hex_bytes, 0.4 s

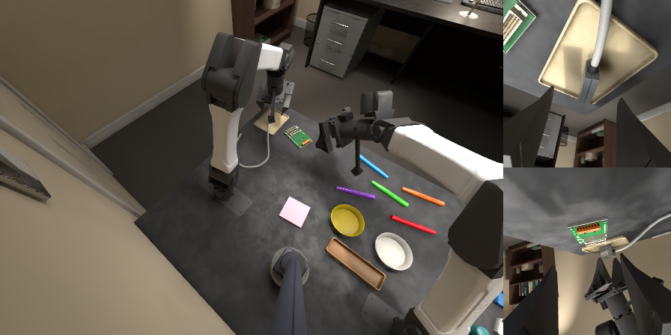R 257 541 441, -43 66 62, -82 -1 -57, 75. L 84 574 622, 10 94 34, -96 1 27, 75. Camera 631, 0 85 53, 100 0 0

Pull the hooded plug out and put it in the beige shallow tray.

80080080080080080001978E8105F68047EA7FE001
